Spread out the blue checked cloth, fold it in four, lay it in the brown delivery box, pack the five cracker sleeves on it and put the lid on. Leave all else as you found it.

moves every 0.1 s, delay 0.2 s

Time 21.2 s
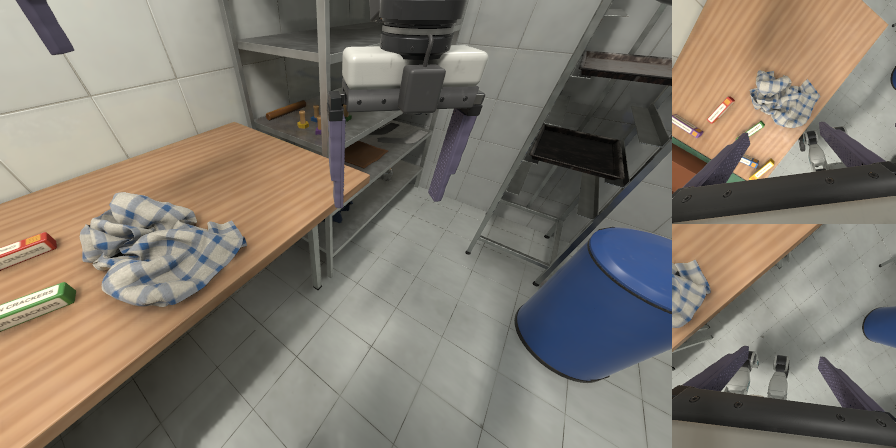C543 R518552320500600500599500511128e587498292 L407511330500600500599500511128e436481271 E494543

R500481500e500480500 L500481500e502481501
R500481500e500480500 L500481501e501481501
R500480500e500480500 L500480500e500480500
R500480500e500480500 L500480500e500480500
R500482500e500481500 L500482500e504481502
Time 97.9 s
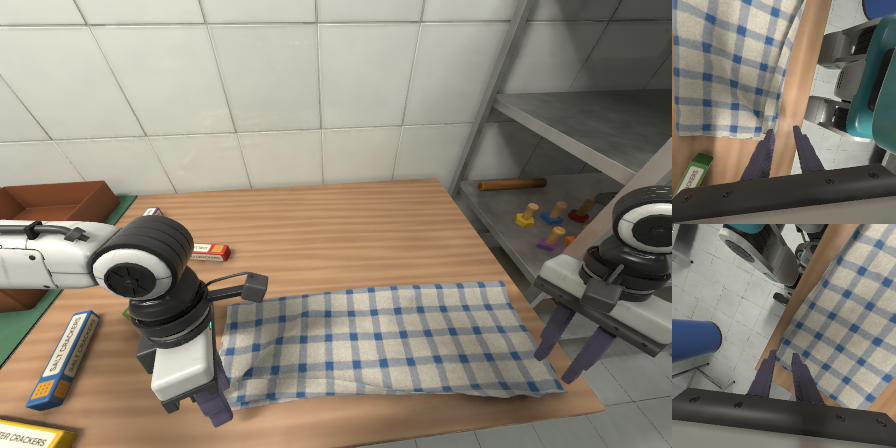C543 R587608285503597477455522587038e637536245 L460608271502598478545480413039e385528271 E494543

R466492517499483505509 L532493505503482503509
R465493517499483505500 L533493505503482503500
R465493518500483505508 L533493505503482503508
R465494517500483505500 L533493505502482503500
R465495517500483505504 L533494505503482502504
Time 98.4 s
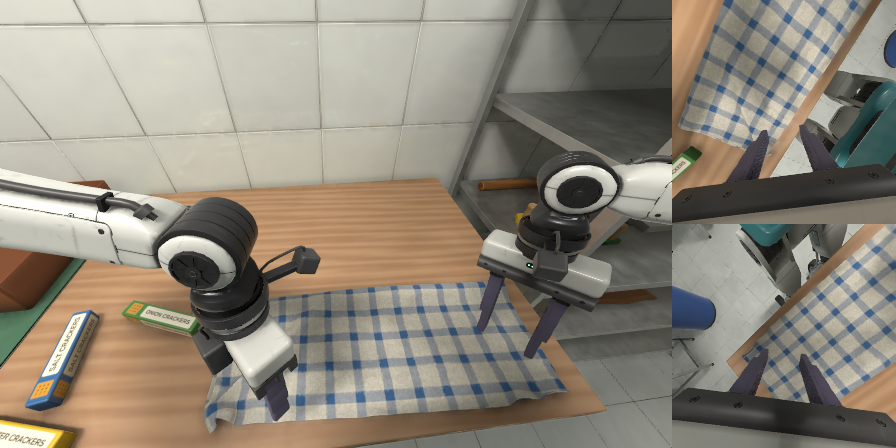C543 R568603294504597476428519567065e629527267 L478603274501599484572488432065e401521282 E494543

R465496518500482505500e474490530 L533497505503482502500
R465498517499482505500 L532499505503482502500
R465500517499483505500 L532501505503482502500e534491507
R465502518500483505500 L533502505504482501500
R466502518500483505500 L533502505504482501500
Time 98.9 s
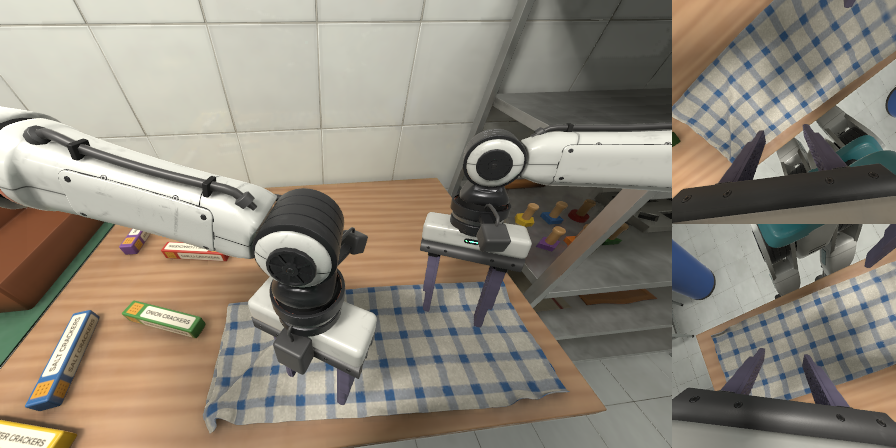C543 R548601303504597475409513538069e614522286 L496601277500599490592496460069e421516290 E494543

R465502517500483505500 L532502505503482501500
R465502517500483505500e468501519 L532502505503482500500
R467502517500484505500e469499516 L531502504503483500500
R470502516501485504500e473503513 L529502504503484500500
R476501512501488504500e477504510 L523502504503487500500
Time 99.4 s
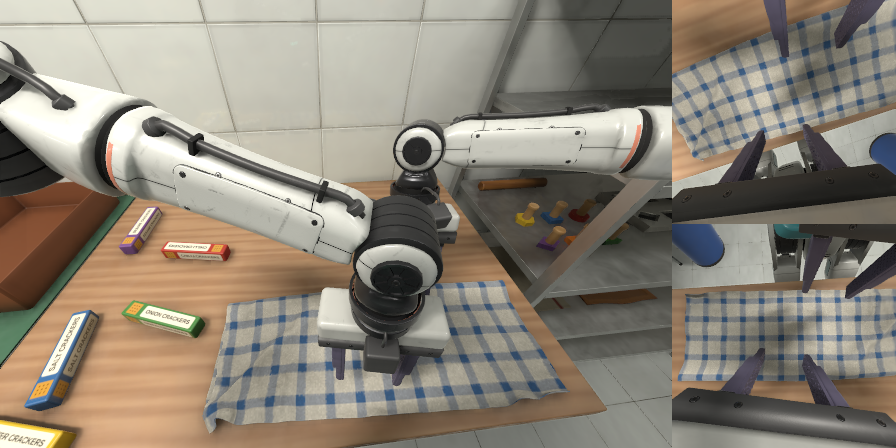C543 R529601313503597475400505506069e596523298 L514602279500600496600500494069e441513292 E494543

R483501508500492503500 L515501503502492500500
R491501505500495502500 L509500501501496499500
R496500502
hold
L500500500500500500500
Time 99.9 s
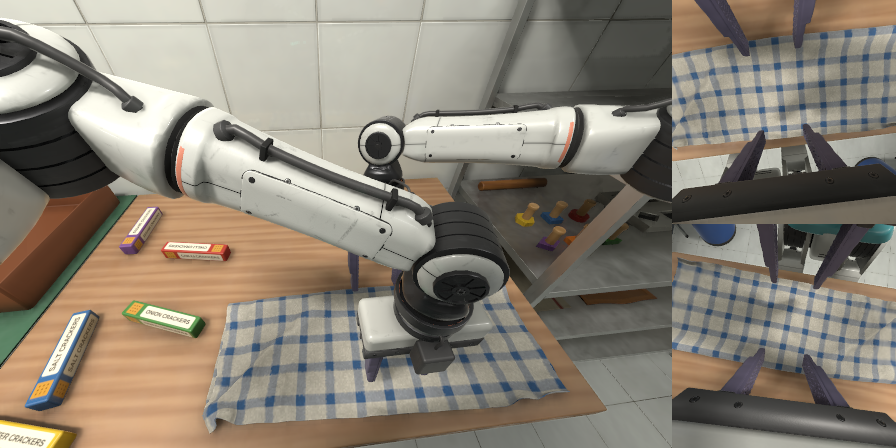C543 R519602318503597476401500488069e585524303 L523603281500600500599500511069e452513291 E494543

hold
hold
R501505501 L499505501
R501510501 L499511502
R501519502 L499519504
R501526503 L499525505
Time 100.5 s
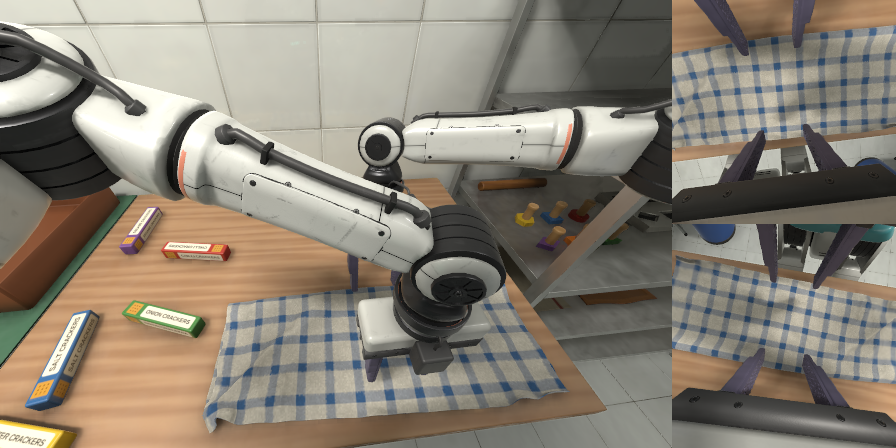C543 R519604318502597476401500489069e585525304 L523604281500600500599500511069e452513291 E494543

R501529503 L499528505
R501528503e496511502 L499528504e506512502
R501524502 L499524503
R501518501 L500518501
R500512500 L500512500
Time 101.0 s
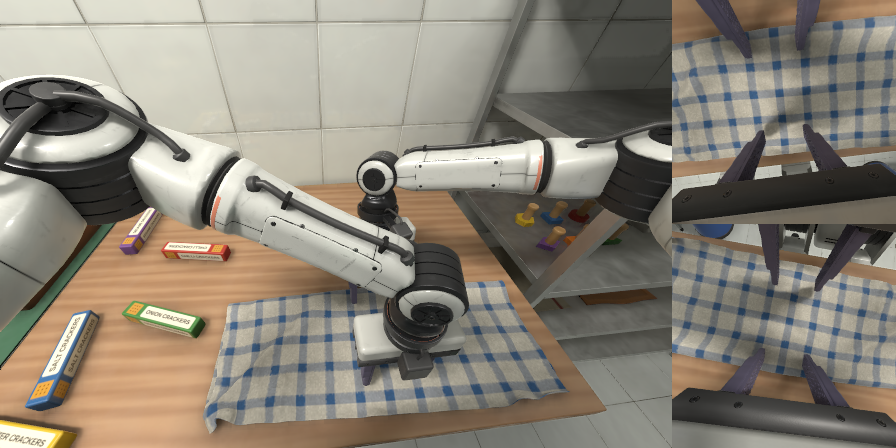C543 R520618320503597475401500488069e583532305 L523618283500600499599500511069e454521292 E494543

R500507500 L500507500
hold
hold
R500504500500500500490 L500503501500500500490
R500504500500500500490 L500503501500500500490
R500504500500500500490 L500503501500500500490
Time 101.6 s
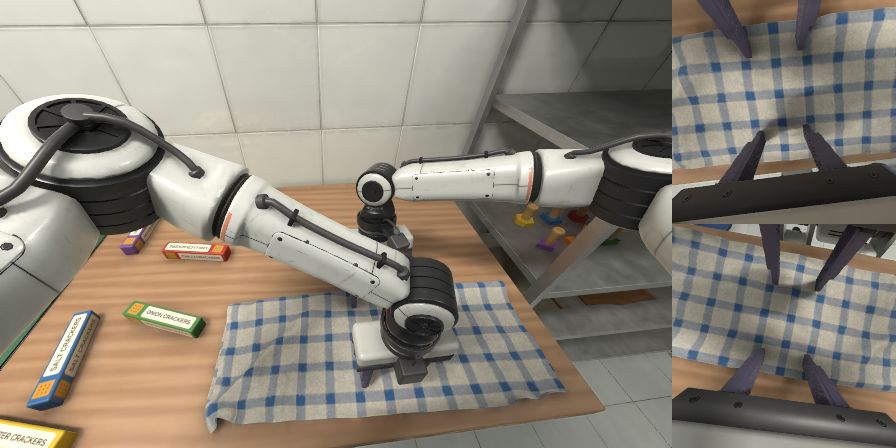C543 R520622320503597476401500489069e583535305 L523623284500600500599500511069e455524293 E494543

L500503500500500500490
R501504500500500500490 L499503500500500500490
R501504499499500500490 L499503500500500500490
R501504499499500499490 L499503500500500500490
R501504499500500499490 L500503500500500500490
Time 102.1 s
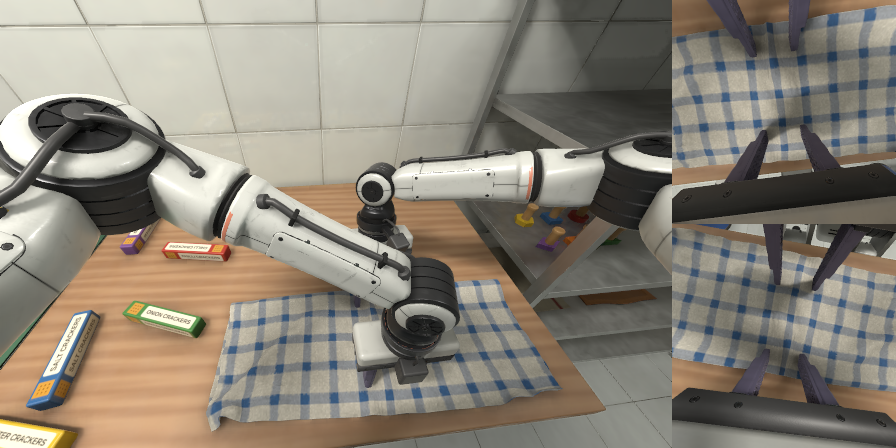C543 R519622320502597477401500488050e583535305 L523622284500600500599500511056e455524293 E494543

R501504499500500500490 L500503500500500500490
R501504500499500500490 L500503500500500500490
R501504500499500500490 L499503501500500500490
R501504499500500500490 L499503501499500500490
R502504499500500500490 L499503500499500500490
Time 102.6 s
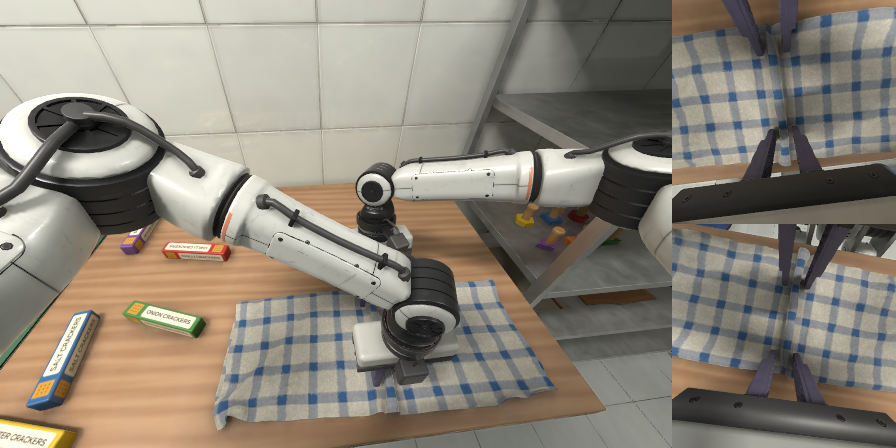C543 R519622320503597476401500488030e582535305 L523622284500600500599500511031e455523293 E494543

R501504499499501499490 L500503500500500500490
R501504500499501499494 L500503500500500500492
R501504500500500500494 L500503500500500500494
L500503500500500500494
hold
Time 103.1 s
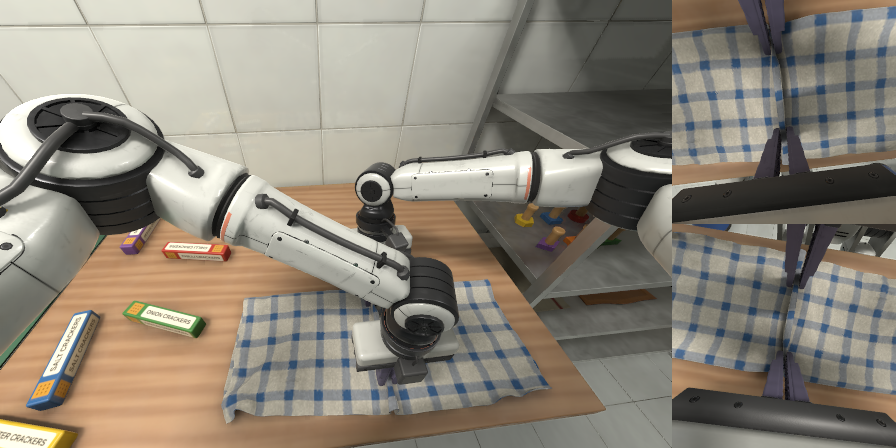C543 R519622320503597476401500489005e582535305 L523622284500600500599500511012e455524293 E494543

hold
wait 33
R501498500 L500497501
R501490501 L499489502
R499475503 L499475502
R497463503e499479499 L499463503
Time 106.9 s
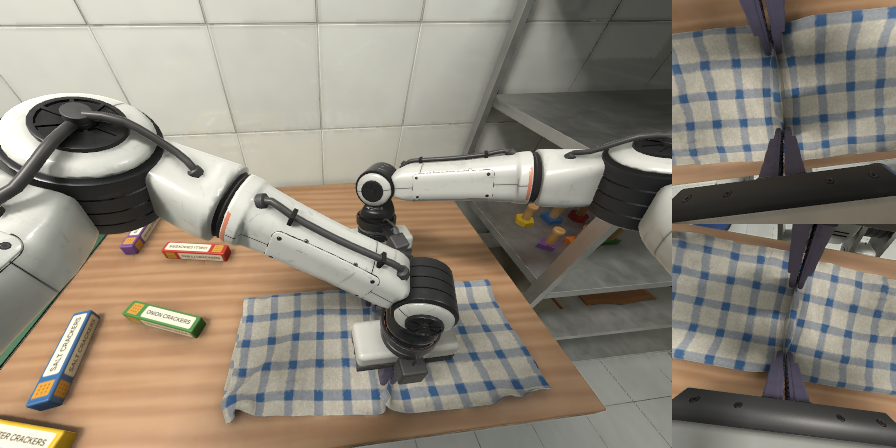C543 R519621320503597476401500489004e583534305 L523622284500600500599500511004e455523293 E494543

R496457504 L497457505e489477496
R496455505501501500500 L496454506500501500500e489474494
R496455508501504500500 L492454509501504500500
R496457511501507500500 L488456512501507500500
R495459515502510500500 L484459516501510499500
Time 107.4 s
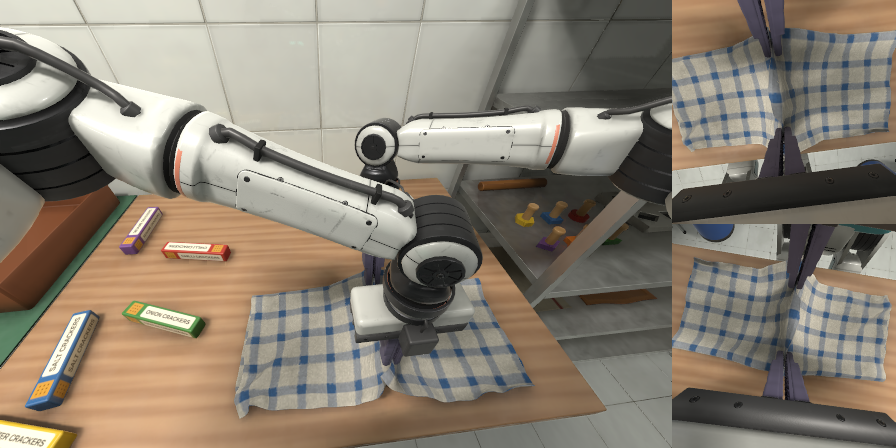C543 R518602322502597477401500490004e583524304 L521602286500600500599500511004e449512291 E494543

R495461518502513500500e494481497 L480461519502513499500
R495462519502514500500e492481497 L478462520502514500500
R495462519502514500500e491483497 L478462521502514500500
R495464519503515500500e491484497 L478464522503514500500
R495466518503515500500e491484496 L477466522503515500500
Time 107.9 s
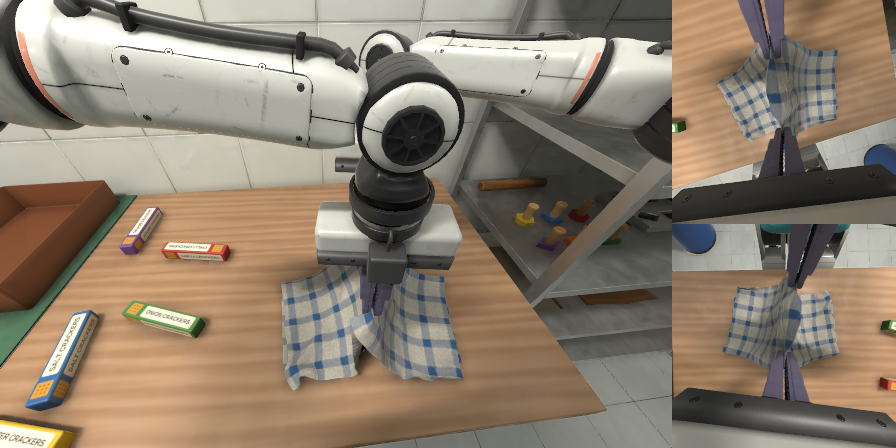C543 R515579330498598480401500510004e580514302 L512578295502600503599498490004e436504288 E494543

R496470516503516501500 L477470523503516499500
R496473516503517501500 L477473524503517499500
R497475516503518500500 L477475525503518500500
R496476515503518500500 L477476526503518500500
R496477514503518501500 L477477526503518499500
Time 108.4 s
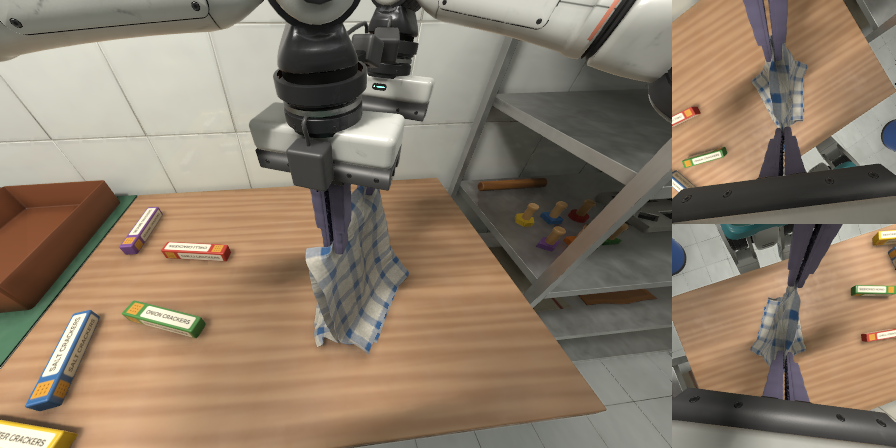C543 R513560340491599487408497540004e575506301 L499560308506600507592497461004e423502285 E494543

R496479514502519501500e492488495 L477479525503519499500
R496482513502519501500 L478483526503519500500
R495487512503518501500 L479487527504518500500e492501497
R494492511503518501500 L480492528504518499500
R494495510502518501500 L481494528503518499500
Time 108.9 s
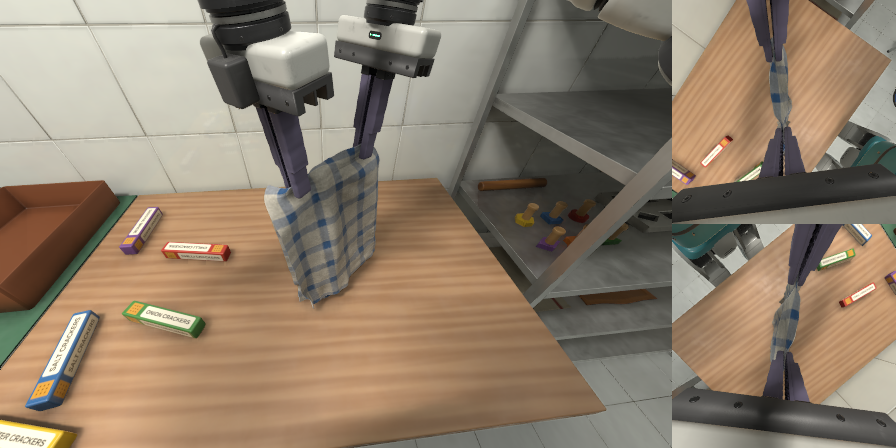C543 R511548348487599495428494569004e571500299 L487548322511599510573499431004e415503283 E494543

R494497510502518501500 L481497528503518499500
R494498511502518501500 L482498529504518499500
R494500511502518501500 L483500530504517500500
R494503513502517501500e493497499 L485503531503517500500
R495506515501515501500 L487507532503516500500
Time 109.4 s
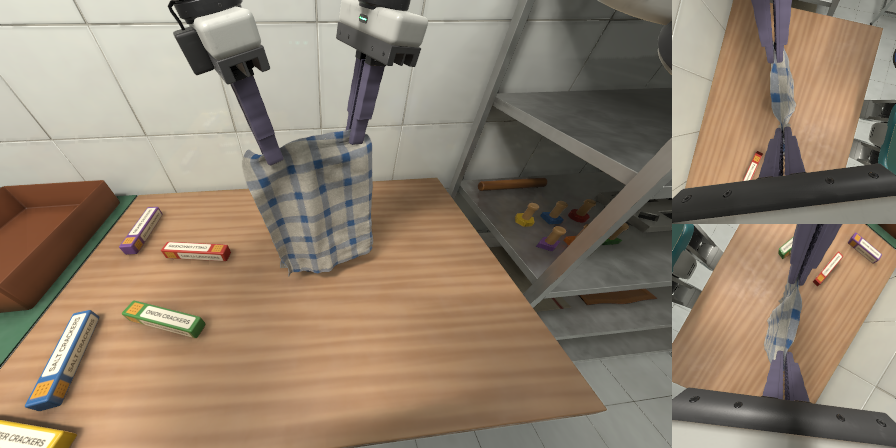C543 R508545353485599503453490588004e568499298 L477545336516598511548501412004e413507284 E494543

R494509515501514501500 L489509531503514500500
R495513509500512501500 L491512523501512500500
R498515501498510500500 L494515513500510502500
R501518488495506499500 L498519496499507503500e498504502
R502522477493502499500 L501521481497503504500
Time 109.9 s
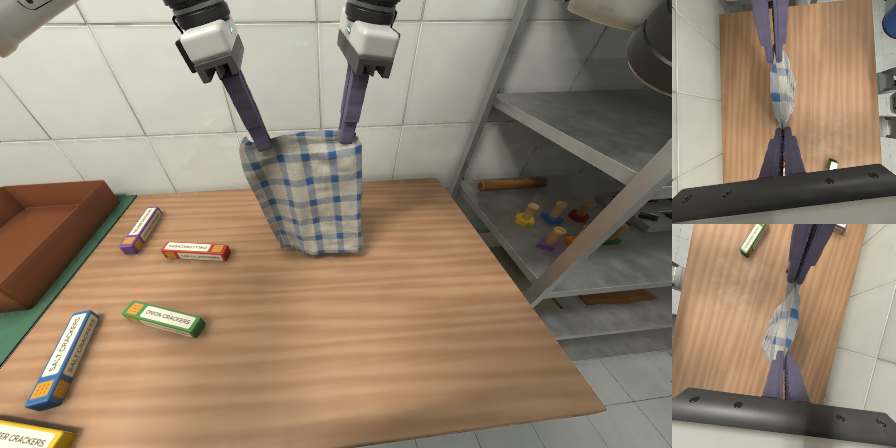C543 R504549360484598510483487598004e564499299 L469549354521597508518505402004e420511288 E494543

R503525470493501500500 L502524472497501504500
R504528467494500500500e524503499 L503528468497500503500
R505532466e525502497 L504531466498500502500
R504534465e525504497 L504533465
R504535465499500500500e522506498 L504535465499500500500
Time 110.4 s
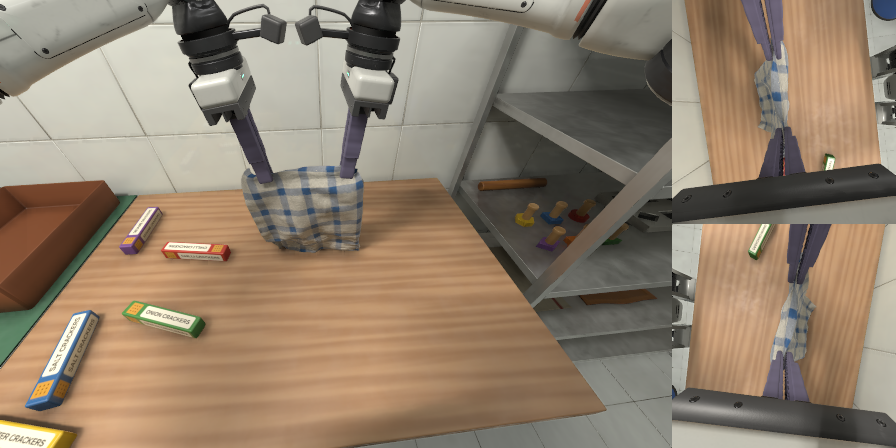C543 R505560350486599501489497599004e572502300 L469560346515599503511502401004e413516287 E494543

R504535466e519506498 L503536465
R505535466e516507498 L504536465
R505535465e514507498 L504535466
R504534465e511507499 L504534465
R504534465e508507500 L504534465
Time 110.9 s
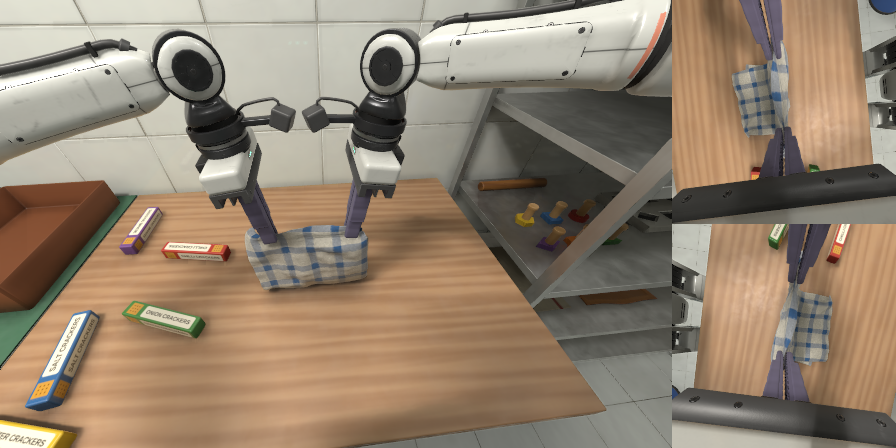C543 R507581329486599499489499599004e584505298 L472581325514599502511501401004e400525282 E494543

R505534465e506506500 L504534465
R504533465 L504534464
R504532466 L504532465
R504531467 L503530467
R504528470 L503528470
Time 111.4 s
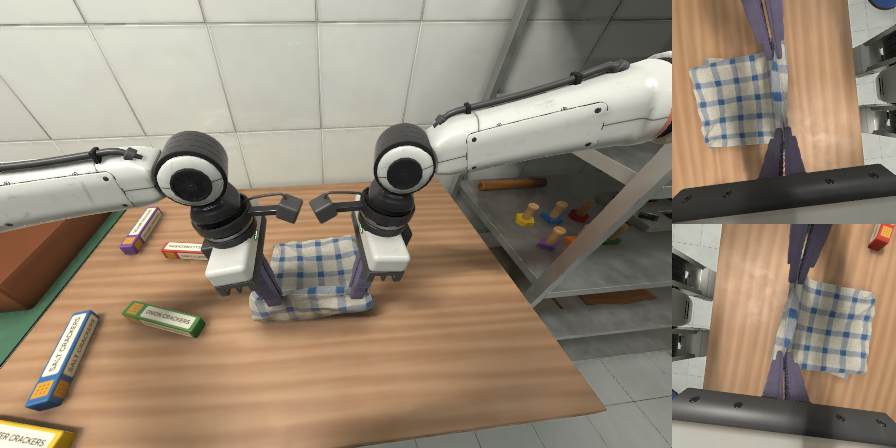C543 R509600310486599499489499599004e589509298 L474600306514599502512501401004e394533279 E494543

R503525473 L503526473
R503522477e492506505 L502522477e501509500
R503519481e492505504 L502518482
R502513487 L501513487
R501508492 L501508492
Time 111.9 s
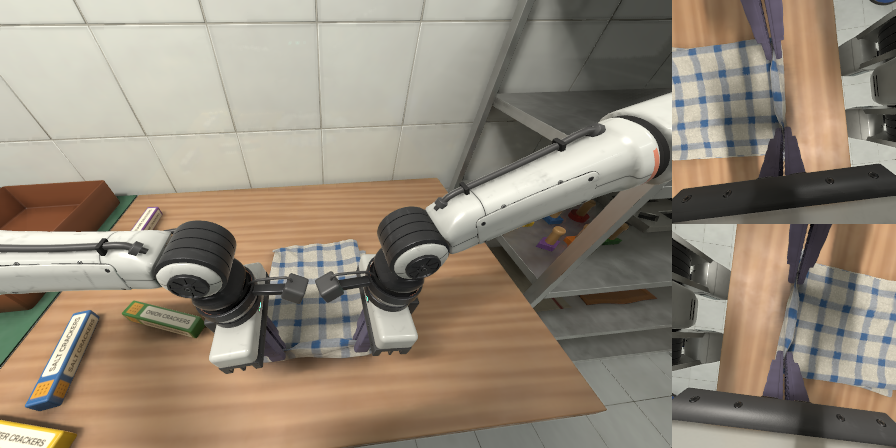C543 R511616294486599499489499599004e587513300 L476615290514599502512500401004e392541277 E494543

L500504496
hold
hold
hold
R500500500499500499524 L500501500500500500524
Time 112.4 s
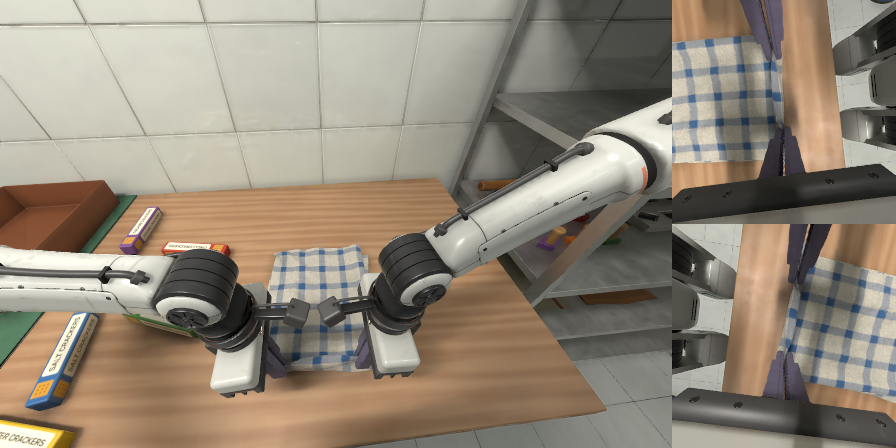C543 R511619290486599499489499599004e585515301 L476619286514599502512500401004e392543277 E494543

hold
R500501500500500500500
hold
R500500500
hold
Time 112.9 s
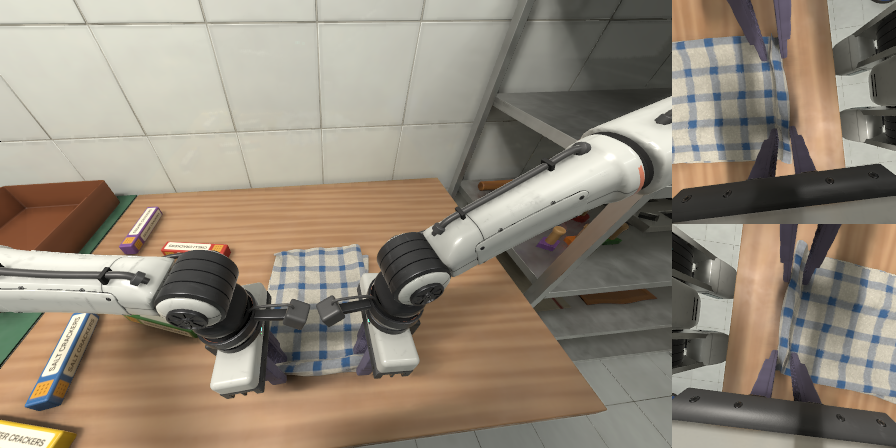C543 R512619290486599498489500599028e585515301 L476619286514599502512500401028e392543277 E494543

R500499498 L500498498
R501497495 L500497495
R501493493500500500503 L501493493500500501503
R501486492 L501486492
R500480495500500500519 L501480495500500500519
R500476500 L500476501
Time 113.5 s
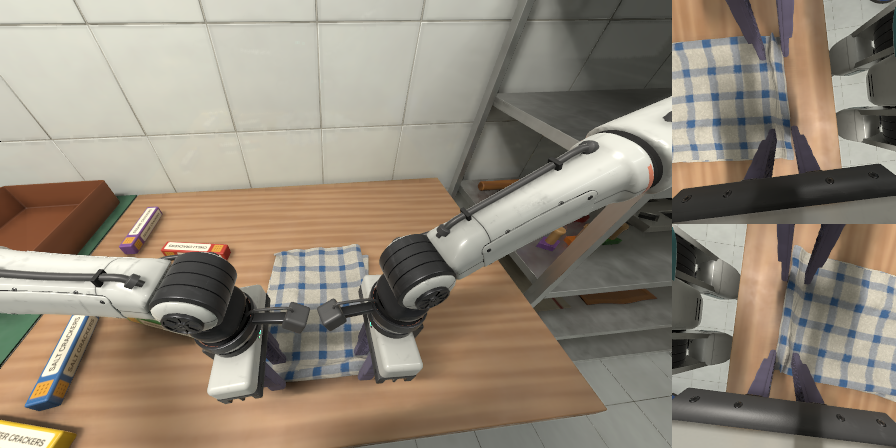C543 R512618288486599499489500599028e585514301 L476618284514599502512500401028e393542277 E494543

R499478504500500500530 L500478504499500500532
R499484506e504490495 L499484506
R499491505 L500491505
R500497502
hold
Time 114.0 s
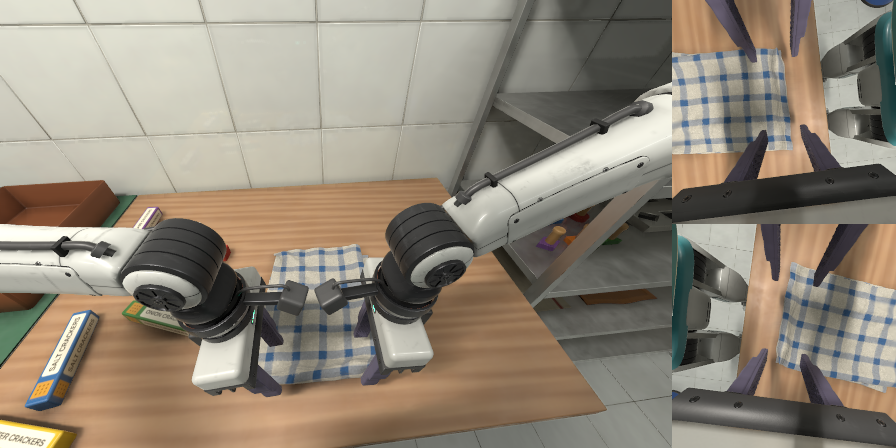C543 R512607288486599499489500599060e588508297 L476607284514599501511500401060e392536277 E494543

L500500500
hold
hold
R499504501 L499504501
R498509501 L498509501
R497515501 L497515501
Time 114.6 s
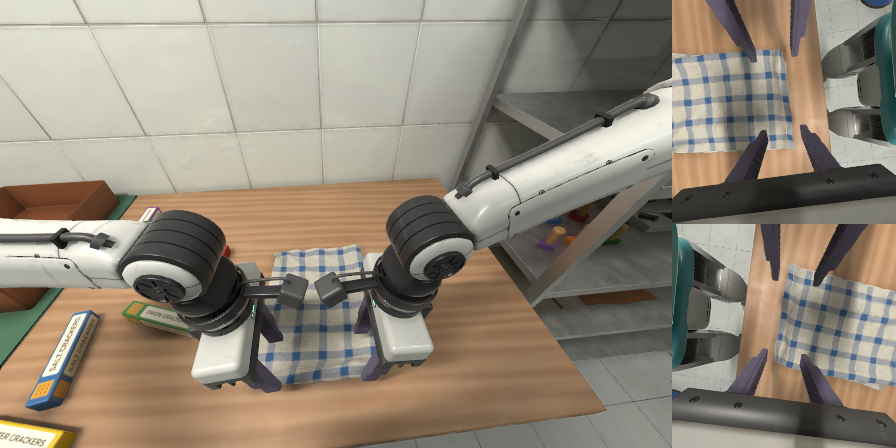C543 R512606289486599499489500599060e589507297 L476606285514599501512500401060e392536278 E494543

R497520501 L497520502
R497523502 L497523501
R498523502 L497523501e498509498
R498519501 L498520501
R499514500e494506504 L499515500
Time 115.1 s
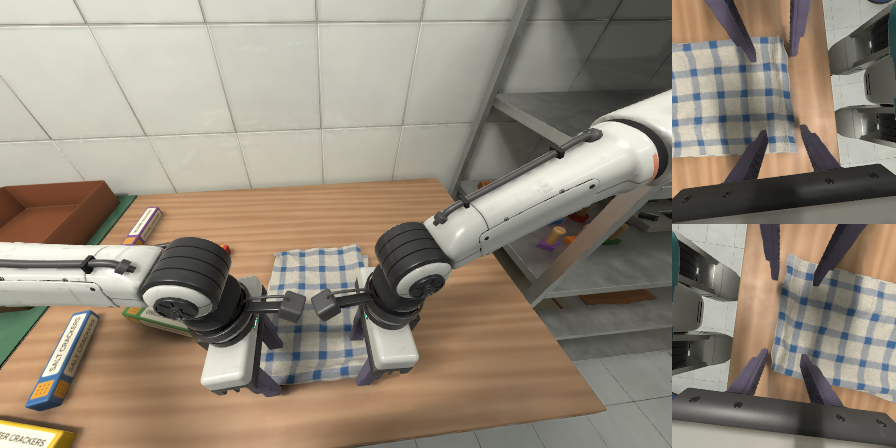C543 R510617289486599498489500599060e585513301 L475616285514599501512500401060e391541277 E494543

R500509500e496503502 L500509500
R500506500e498502501 L500505500
hold
L500503500
hold
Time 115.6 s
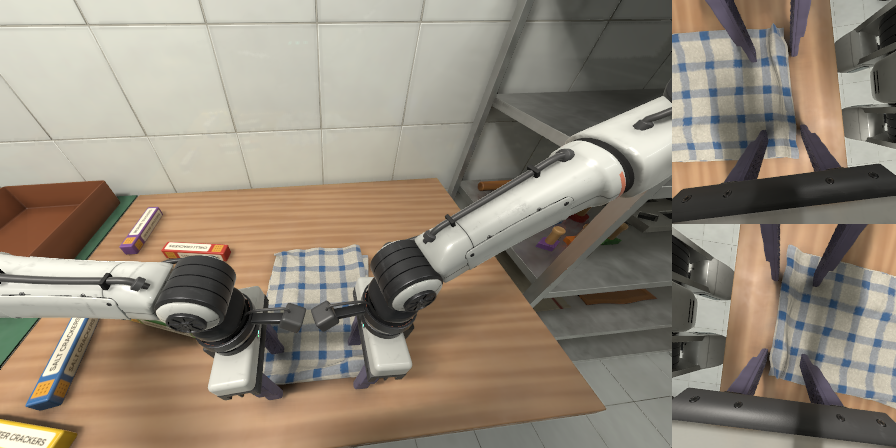C543 R510622290486599500489499599060e582516303 L474622286514599502512501401060e391544277 E494543

hold
R500504500498500500460 L500503500499500500460
R500504500498500500460 L500503500499500500460
R500504500499499500460 L500503500499500500460
hold
R501504498498500500460
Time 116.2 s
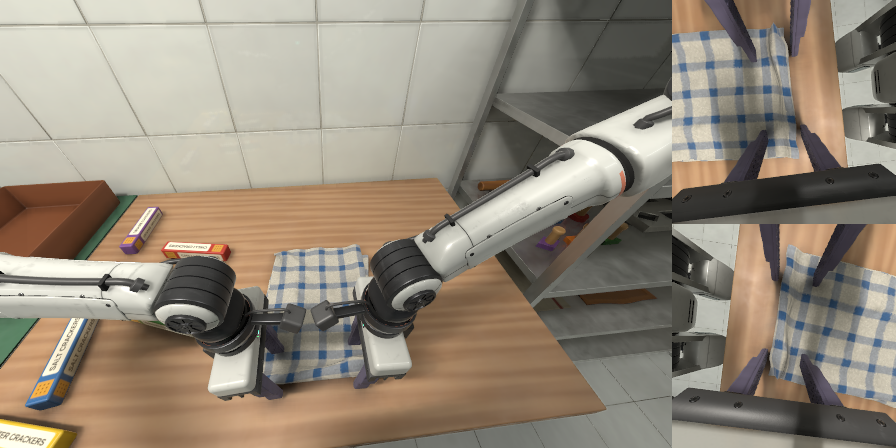C543 R510621290486599499489499599060e582516303 L474622286513599503512501401060e391544277 E494543

R502504497498500500490
R502504498498500500495
R501504498498500499495
R501504498499500499494 L499503498499500500460
R501504499 L499503498499500500490
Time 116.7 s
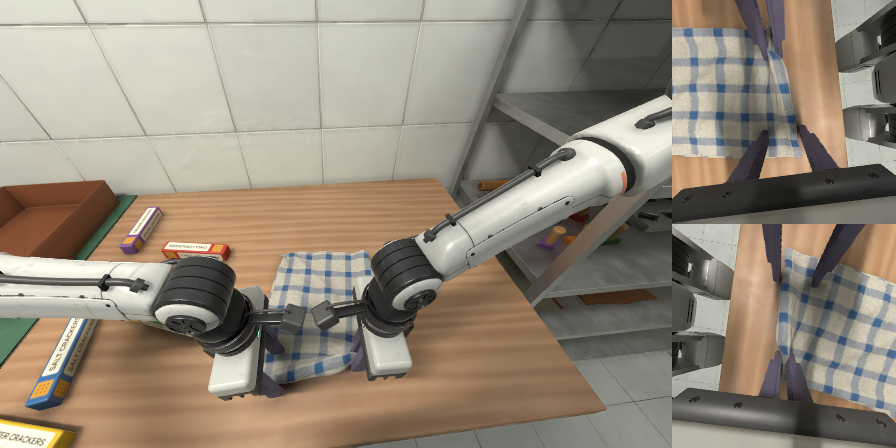C543 R510621290486599499488499599012e583516302 L474622286514599503512501401045e391544276 E494543

L499503499498500500495
hold
hold
hold
L500503500500500500493
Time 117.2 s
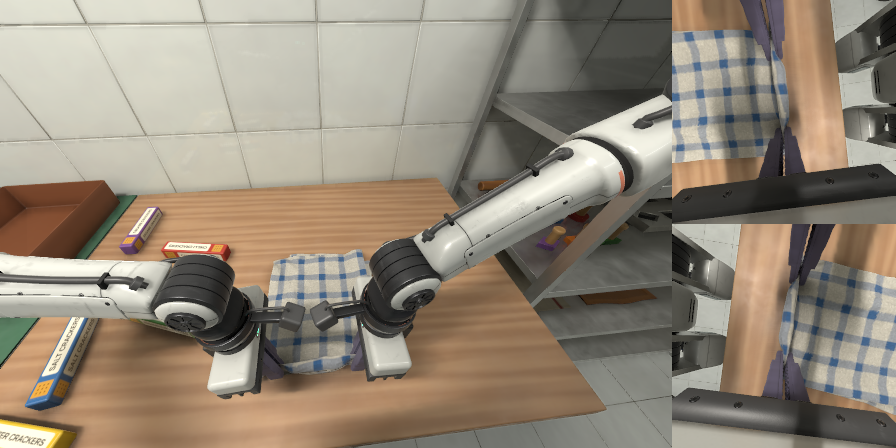C543 R509621290486599499488499599005e582516303 L474621286514599502511501401004e391544276 E494543

L500503499500500500495
L499503499
hold
hold
hold
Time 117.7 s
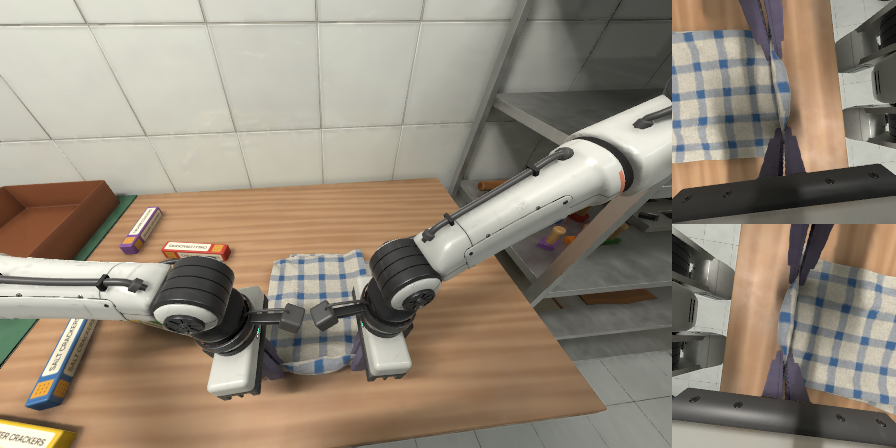C543 R509621290486599499488499599005e582516303 L474622286514599503511501401005e391544276 E494543

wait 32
R501499501 L499498500
R501493502 L499493501
R500483504 L499482504
R499474505 L498473506
R498467507 L498467507
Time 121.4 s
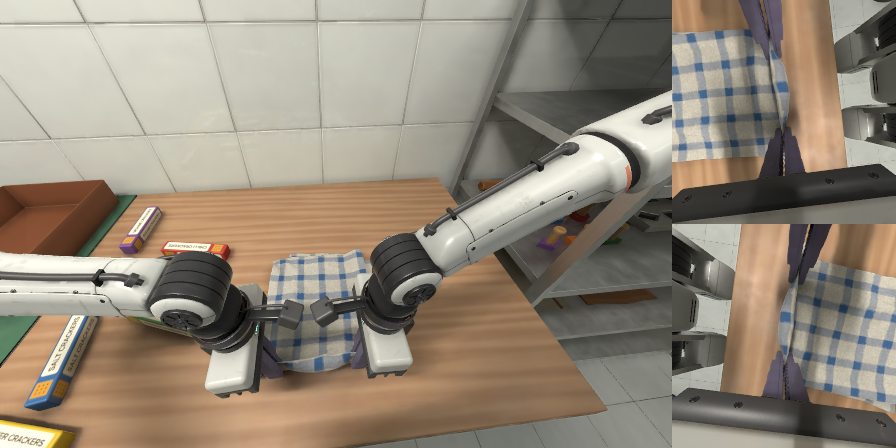C543 R510619290486599498488500599005e583515302 L474619286514599502511500401004e391543276 E494543

R498464508 L498464508
R498462509e508481490 L497462509
R497460510e507482490 L497460510
R497457512e506483490 L497457512
R497456513e505485490 L496455513
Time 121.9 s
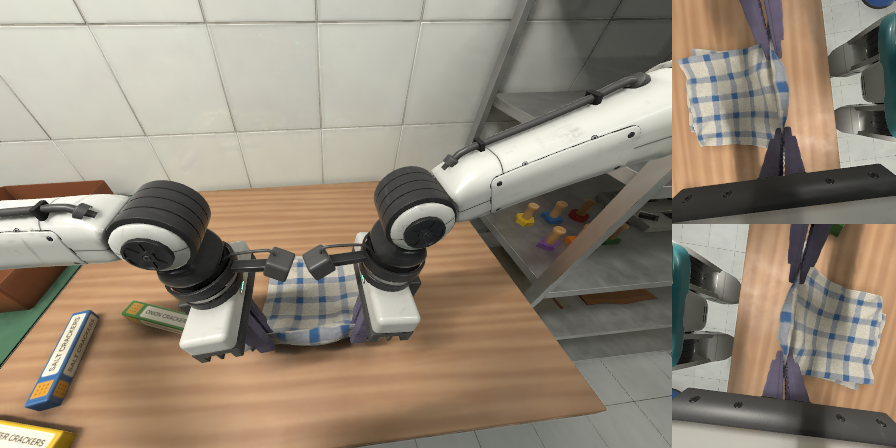C543 R508600295486599499488500599005e587506297 L473600290514599502511501401004e389534275 E494543

R496454514500501500500e502486491 L496454514
R496453515e500486492 L496453515
R496452516e497486493 L496452515
R496452516e495486493 L496452515
R496453515e492487494 L496453516
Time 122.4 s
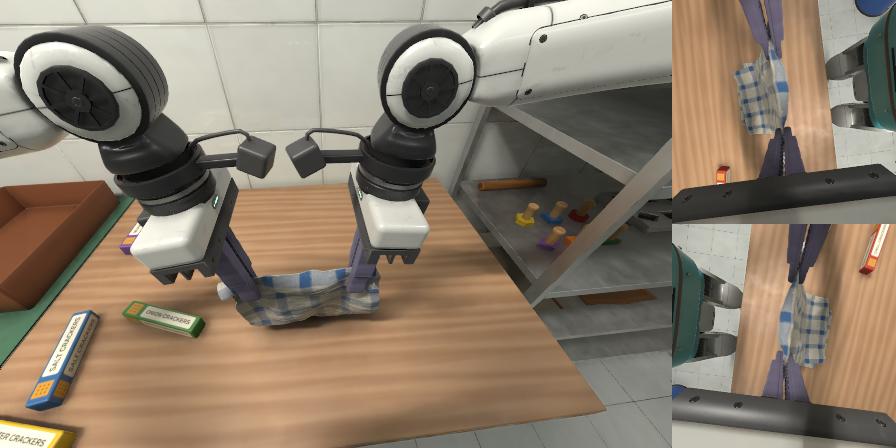C543 R506574302486599499489500599005e590498292 L471574298514599502511500401004e391522274 E494543

R496453516e490487495 L495453517
R495453518e487487496 L495453518
R495454520e483488497 L495454519e515476501
R494456522e480489498 L494456521500500501500e516469496
R494457523e476489499 L493457523e517464492
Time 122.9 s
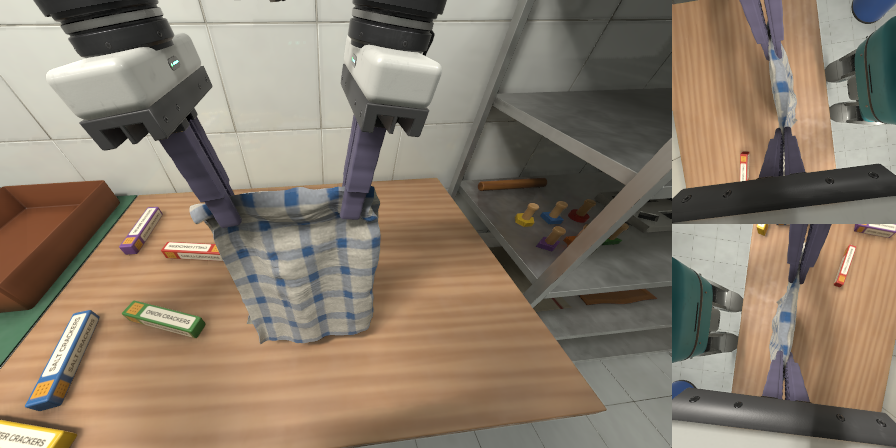C543 R504547311486599498489500599005e585490289 L468547307514599502511500401004e396510275 E494543

R494461522e475490499 L494460522e518469493
R495466519 L495466520501500500500e519474494
R496475515 L496476515e515479494
R498484510 L498484510e510485494
R499493505 L499493505e505492496
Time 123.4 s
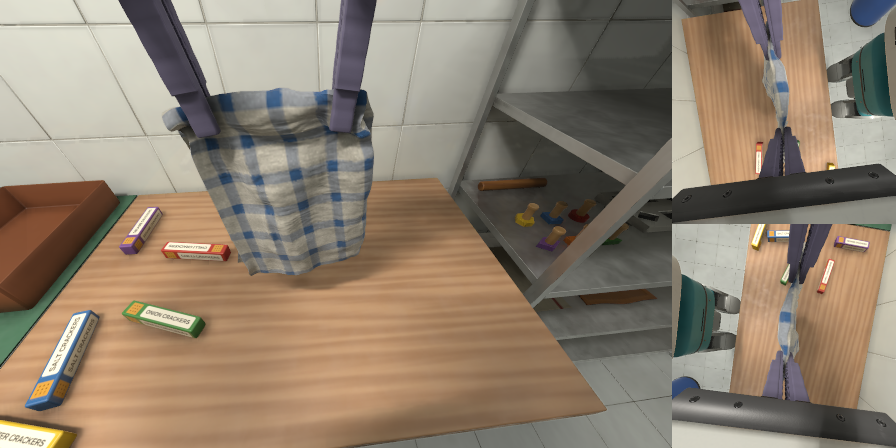C543 R501526322486599498489500599005e572485288 L465526319514599501511499401004e406494272 E494543

hold
R500500500 L500500500
hold
hold
hold
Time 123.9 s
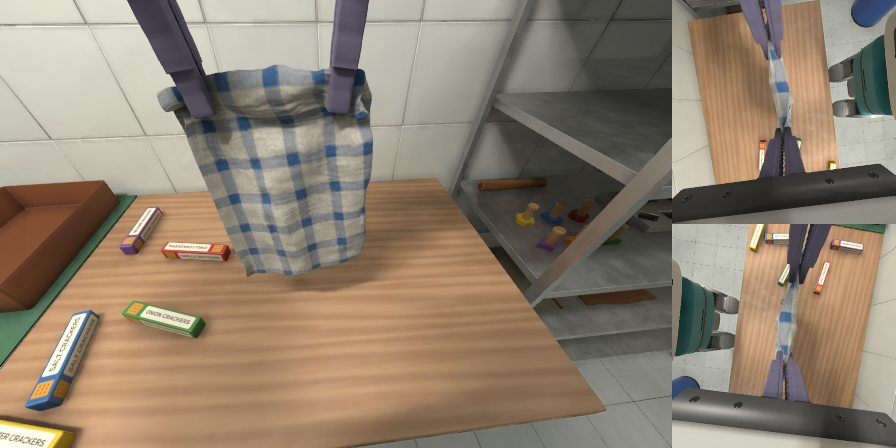C543 R500523324486599499489500599005e569484288 L465523320513599502511500401004e409489271 E494543

hold
hold
B500500502
B499500506
B497500513
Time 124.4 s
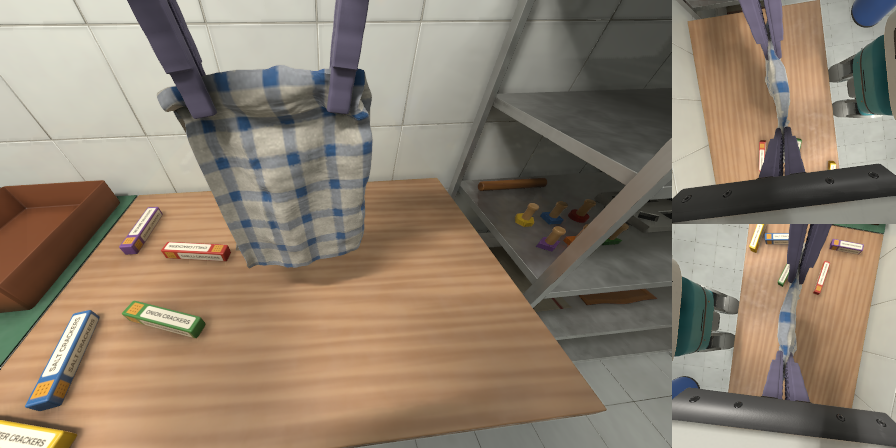C543 R500523324486599499489500599005e569484288 L465523320513599502511500401004e409489271 E494543

B496500520
L499499499 B495500527
R499500500 B495500533
L499500500 B494500539
B492500544
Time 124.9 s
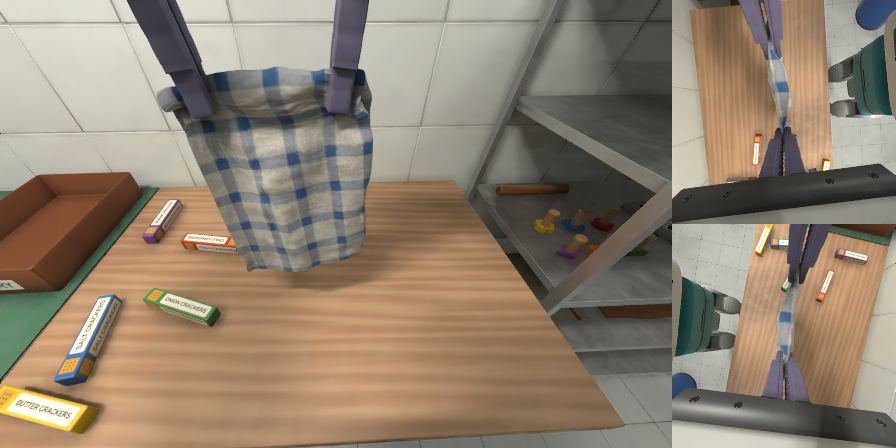C543 R500523324486599499489500599005e570484287 L465523320513599502511500401004e410489272 E494543

B491499550
B490499555
R500500500 B490499560
L499500500 B489500564
B488500568
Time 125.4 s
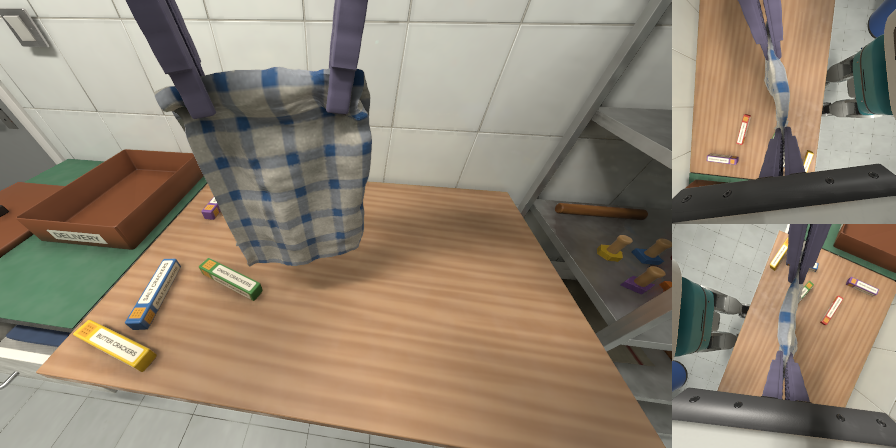C543 R500523324486599499489500599005e570484287 L465523320514599502511500401004e410490273 E494543

L499500499 B487499572
B487499575
R500499500 B487499577
B486499579
B486499581
